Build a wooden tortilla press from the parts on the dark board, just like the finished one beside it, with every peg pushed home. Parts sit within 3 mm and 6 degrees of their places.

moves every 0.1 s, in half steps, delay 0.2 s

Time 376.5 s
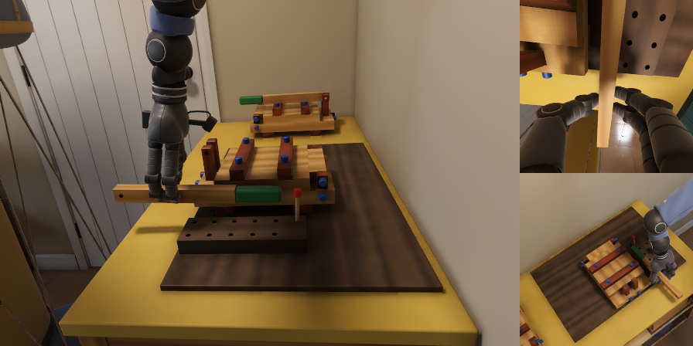C524 R449573403482598501494500400018t500479676i515519678m485519678e438434313

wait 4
R499484502
R499466502
R499442502e493470489
R499422502e493456487
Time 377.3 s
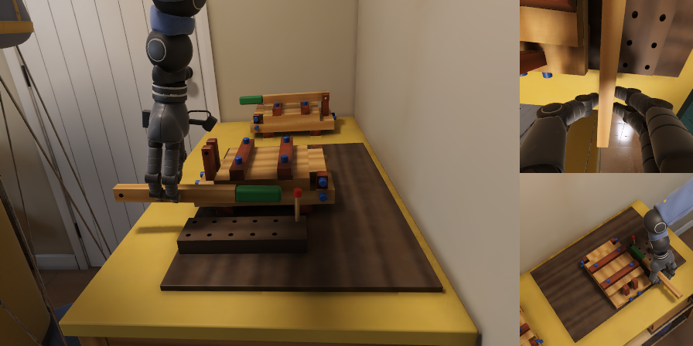C524 R449571403482598501494500400018t500479676i515519678m485519678e437432313

R501410504
R506410507
R522428521
R538448536
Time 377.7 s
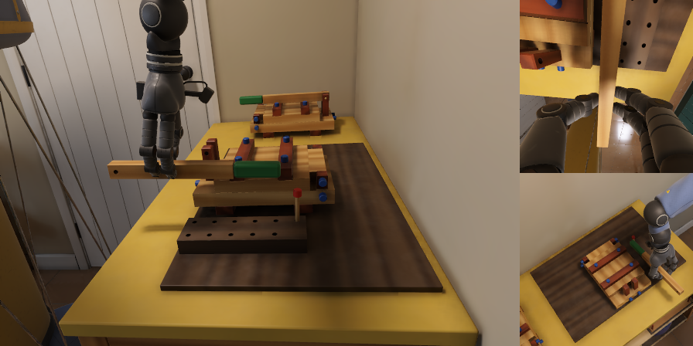C524 R449555403483599501494500400018t500479676i515519678m485519678e436423310

R559472551500500498500
R571490560e552492559
R577496565499502498500
R577494567499502496500
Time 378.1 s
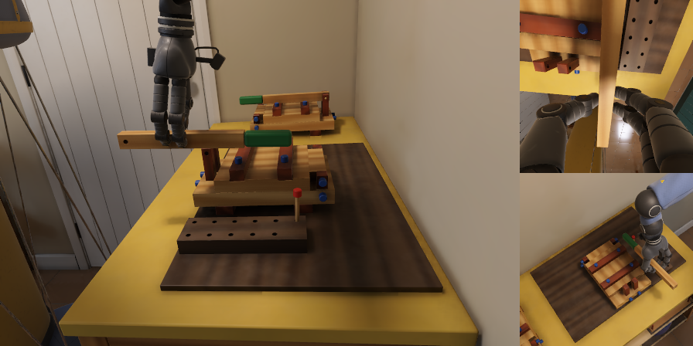C524 R461546413483599501494500400018t500479676i515519678m485519678e444420319

R575496565
R574496563
R571500560501502496500e539500562
R564502556
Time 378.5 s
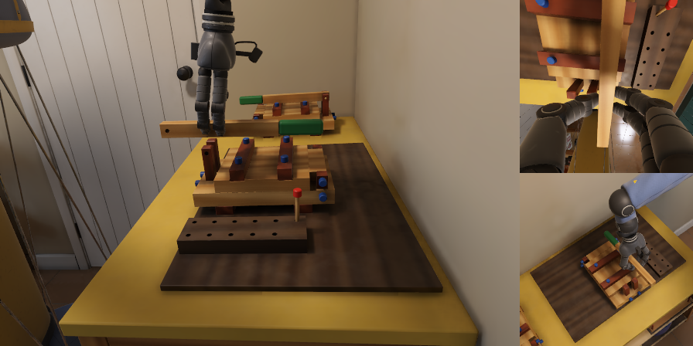C524 R476546425484599501493499400018t500479676i515519678m485519678e455420334

R545510540
R527516524499500496500
R509516510
R501512504
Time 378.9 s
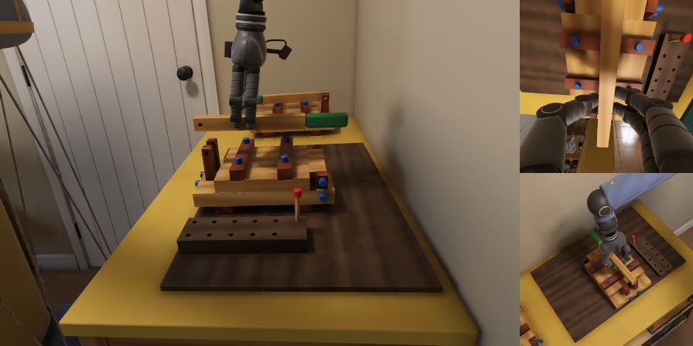C524 R489549435485599501492500400018t500479676i515519678m485519678e461421345

hold
hold
hold
hold
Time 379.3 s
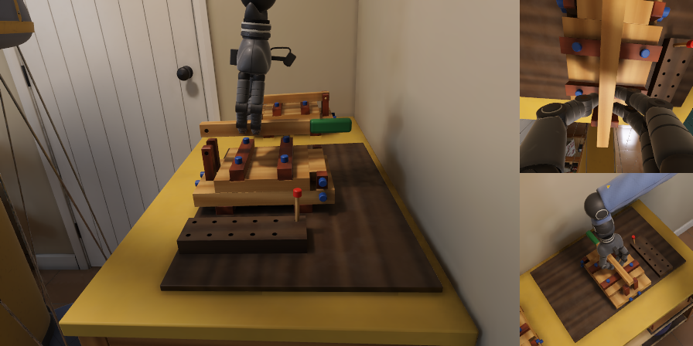C524 R490551435486599501492499400018t500479676i515519678m485519678e461422346

hold
Ri500481492m500484494
R496496501
hold
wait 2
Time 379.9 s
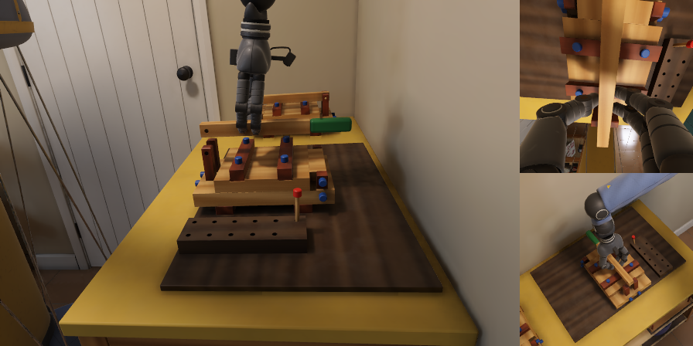C524 R490551435486599501492500400018t500479676i515519678m485519678e461422346

R498498501
R498502501
R498504499
R498506499
R498506499
R498506501
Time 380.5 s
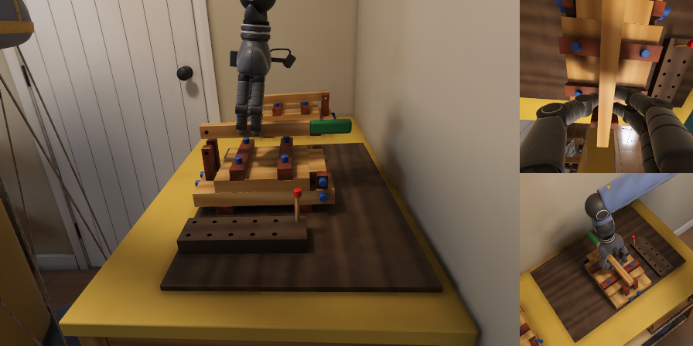C524 R490553435486599501492499400018t500479676i515519678m485519678e461423345

R496508501
R496508501
R496508501
R497506503
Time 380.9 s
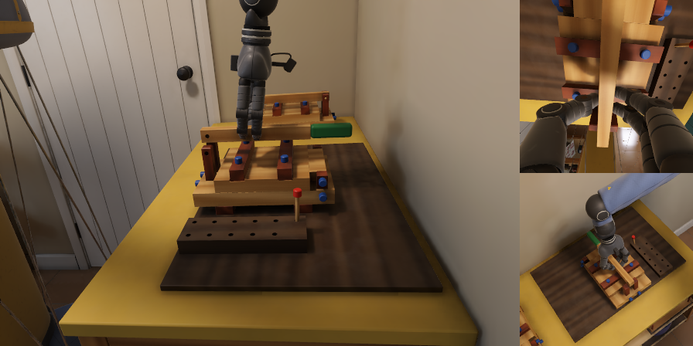C524 R490555435486599501492499400018t500479676i515519678m485519678e461424346

R497506503
R498506501499500498500
R496508499
R496506499498500499500
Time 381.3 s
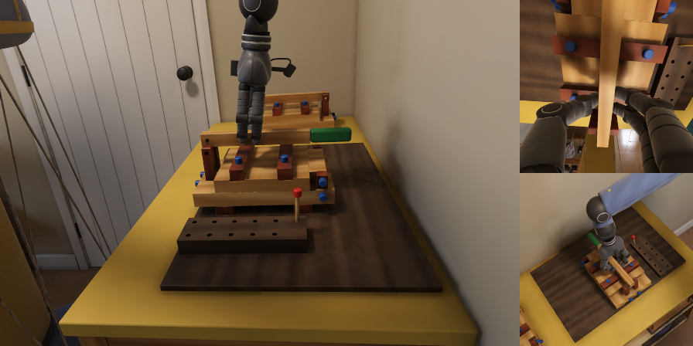C524 R490557435486599501492499400018t500479676i515519678m485519678e461426346

R496506499
R496506499498500499500
R496506499498500499500
R498506501498500499500
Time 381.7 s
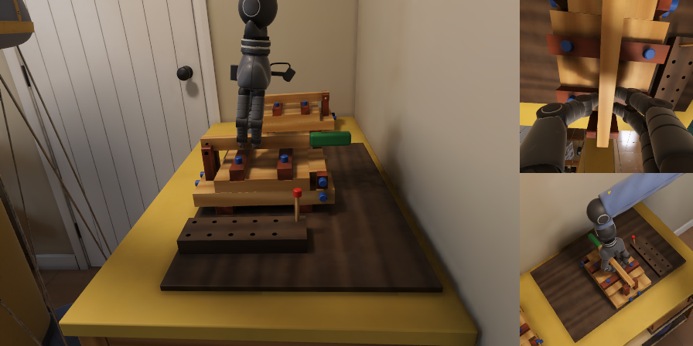C524 R489560434486599499492498400018t500479676i515519678m485519678e462427347

R499506502
R497504503
R496504501
R498504501
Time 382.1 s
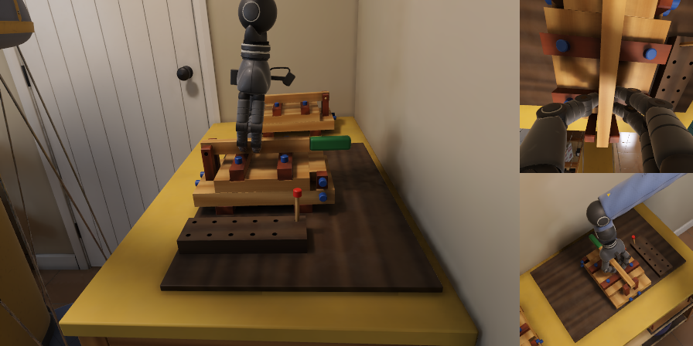C524 R489562434486599498492497400018t500479676i515519678m485519678e462428348

R498496501
hold
R497496503
R497496503
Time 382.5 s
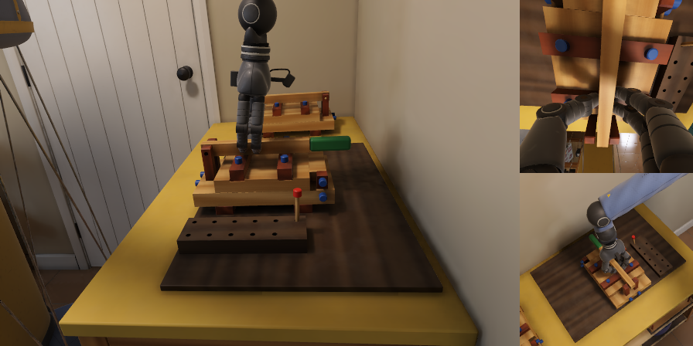C524 R489562434486599498492497400018t500479676i515519678m485519678e462428348

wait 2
Rt500515494i500486494m500489496
Rt500505499i500496499m500497499
Rt500499500i500501500m500501500
Rt500498500i500502500m500502500
R499496502t500497500i500503500m500503500
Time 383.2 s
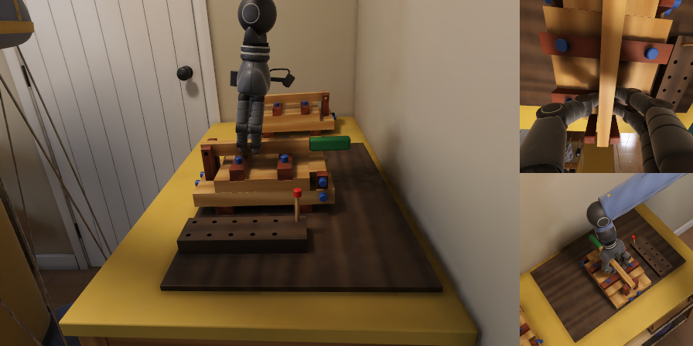C524 R489562434486599498492497400020t500478677i515521678m485520678e462428348

Rt500496500i500505500m500505500
Rt500495500i500505500m500505500
Rt500497500
hold
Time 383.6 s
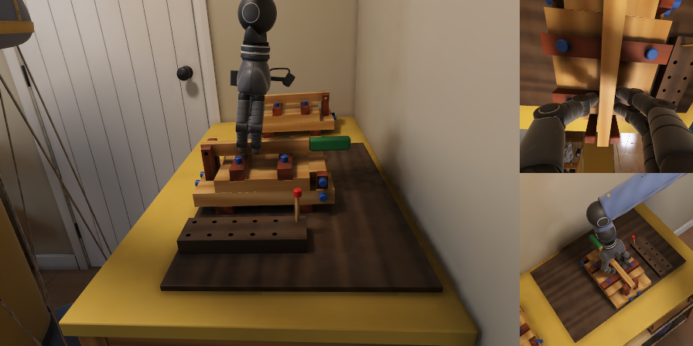C524 R489562434487599498492497400030t500473677i515525678m485525678e462428348

hold
R496498501t500504500i500495500m500496500
Rt500505500i500494500m500495500
Rt500505500i500494500m500495500
Rt500505500i500494500m500495500
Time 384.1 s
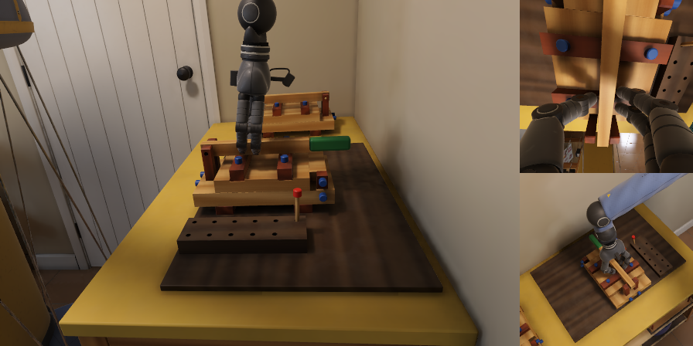C524 R489562434487599498492497400026t500475677i515523678m485524678e462428348

Rt500505500m500495500
Rt500503499i500497499m500498499
Rt500508497i500494497m500495498
Rt500511495i500491496m500492497
R498498501
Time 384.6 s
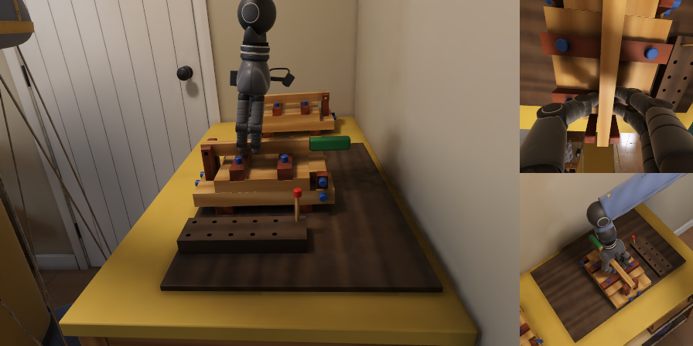C524 R489562434487599498492497400019t500478676i515520678m485520678e462428348

Rt500512496i500490497m500491497
R499496502
hold
R501496504
R501496504
R499496504
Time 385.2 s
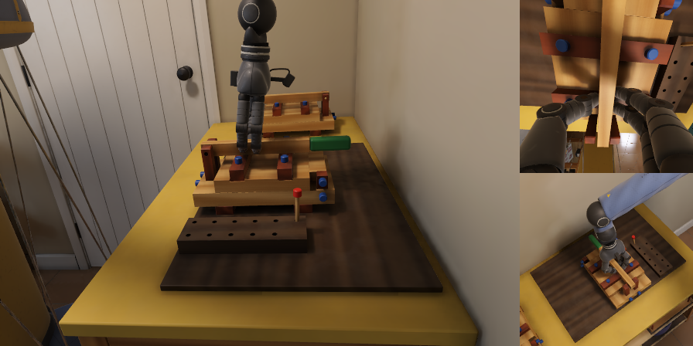C524 R489562434487599498492497400019t500478676i515520678m485520678e462428348

R499496504
hold
hold
hold
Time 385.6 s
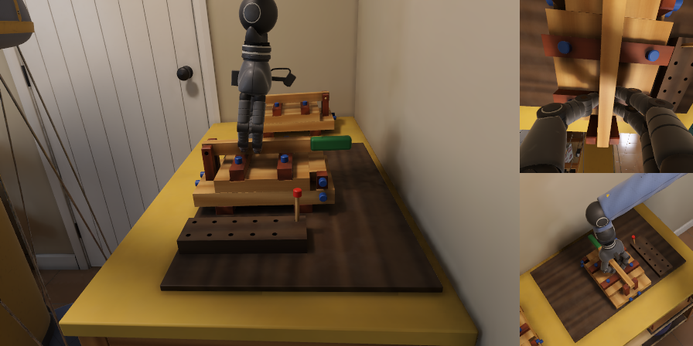C524 R490562435487599498492497400019t500478676i515520678m485520678e462428348

Rt500506498i500495499m500496499
Rt500501500i500500501m500499500
Rt500499500i500502500m500501500
Rt500497500i500503500m500503500
Rt500496499i500504499m500504499
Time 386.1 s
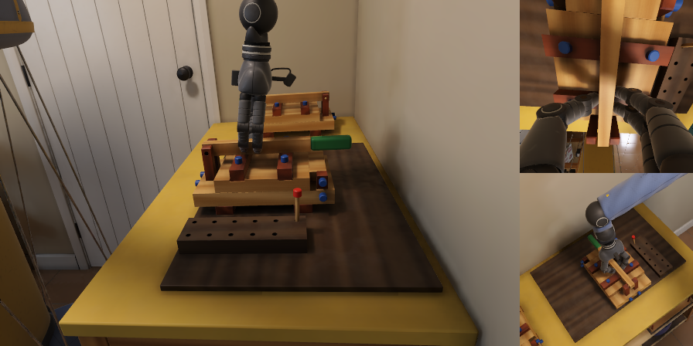C524 R490562435487599498492497400022t500477677i515521679m485521678e462428348

Rt500495500i500506500m500505500
Ri500504500
hold
hold
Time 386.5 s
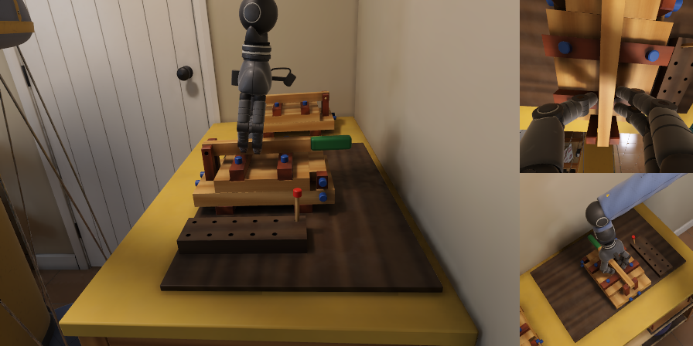C524 R490562435487599498492497400031t500472677i515526679m485526678e462428348

R497492503m500501500
R497484503
R498472501
R498464501
R499464502
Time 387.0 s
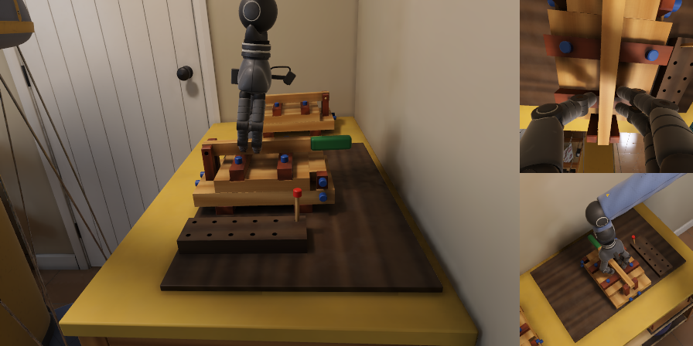C524 R490560435487599498492497400033t500471677i515527679m485527678e462427348

R499472502
R499484502
hold
hold
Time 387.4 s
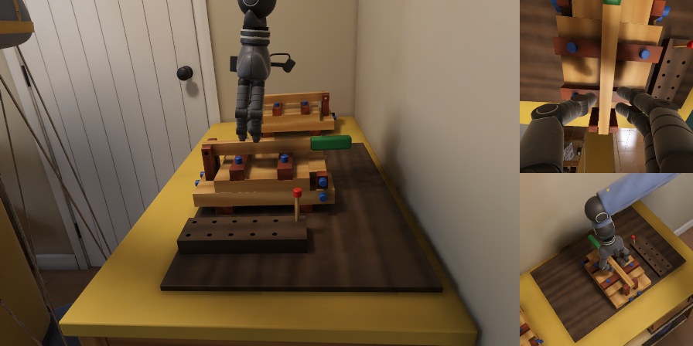C524 R490554435487599498492497400033t500471677i515527679m485527678e462424347

R496498501
hold
hold
R499494498498508499500t500501500i500498500m500499500
R500490494497520497500t500505499i500496499m500497499
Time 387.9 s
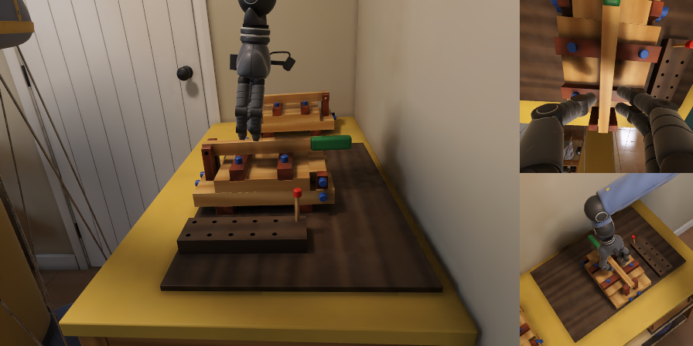C524 R490554435487599498492497400033t500471677i515527679m485527678e462424347

R503486489494536491500t500504500m500497500
R506484482489550488500t500503499i500497499e496488491
R507484478485560489500t500506498i500494499m500495499
R508486475483566490500t500501500i500499500m500499500e510466516
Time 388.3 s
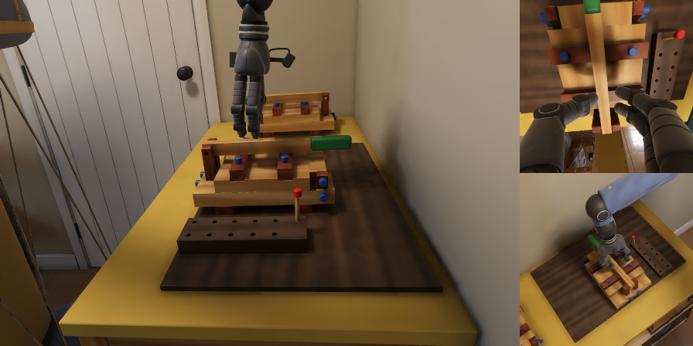C524 R491552432491600496467493406026t500475676i515523678m485525678e461423345

R511490472481568490500t500505499i500497499m500497499
R513490472479570491500t500498502i500502501m500500501
R513496470478570495500t500498501
R514498467477570498500
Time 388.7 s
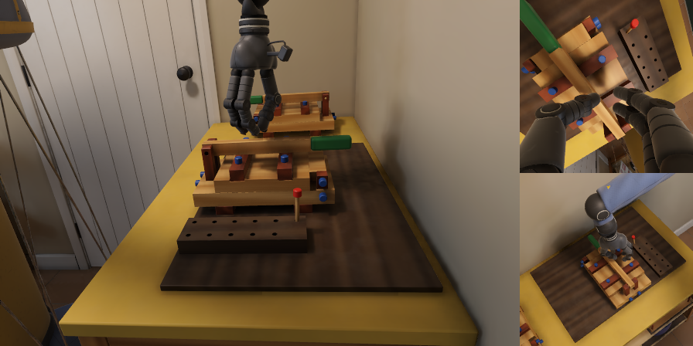C524 R494550425494599487425486435019t500479676i515521677m485522677e462419347

R514500467478570502500e530422575
R513498470478570504500e531414581
R520490464477574506500e526436576
R518492466480574509500e516488545
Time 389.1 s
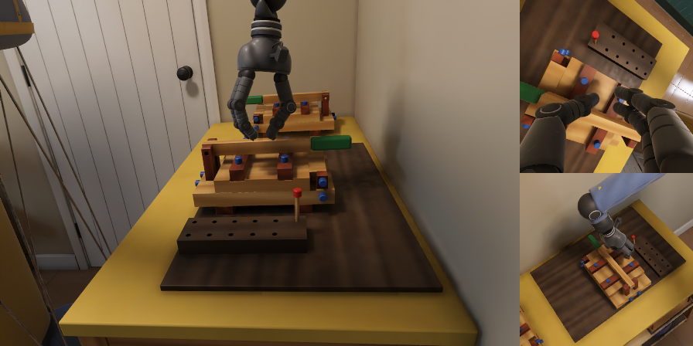C524 R497550417481595476403478491023t500476677i515522678m485522678e467410358

R514500465482570511500e512510532
R515500463483570513500e512512530
R517500463486568516500e511518534
R516498467488568518500e509522527
